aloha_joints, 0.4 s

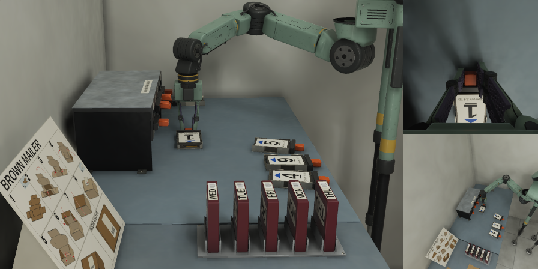R joints 26 105 -99 99 -77 79 144, 707 201 19, 0 0 -100, -96 -28 0, 24. Torso joints 618. Base. Camera 264 1783 549, 23 -92 -32, -97 -24 0
[0.455, 1.830, -1.723, 1.728, -1.338, 1.385, 2.515, 0.20, 0.618, 0.000, 0.000, 0.000]

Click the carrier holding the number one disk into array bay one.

[0.455, 1.830, -1.723, 1.728, -1.338, 1.384, 2.515, 0.10, 0.618, 0.000, 0.000, 0.000]
